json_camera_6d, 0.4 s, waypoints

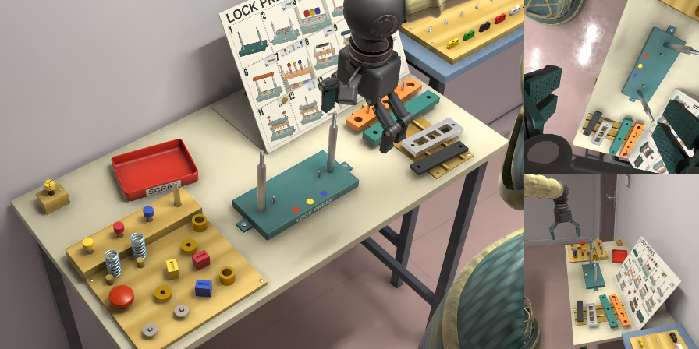R 160 -81 1255, 3 64 77, -69 -55 48, 112. Base. Camera 1117, 0 -70 -71
{"arm": {"position": [0.160, -0.081, 1.255], "rotation": [-0.727, 0.540, -0.424, -0.687, -0.548, 0.478], "gripper": 0.112}, "base": [0.000, 0.000, 0.000]}

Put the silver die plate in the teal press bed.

{"arm": {"position": [0.222, -0.062, 1.293], "rotation": [-0.832, 0.395, -0.389, -0.554, -0.588, 0.590], "gripper": 0.112}, "base": [0.000, 0.000, 0.000]}
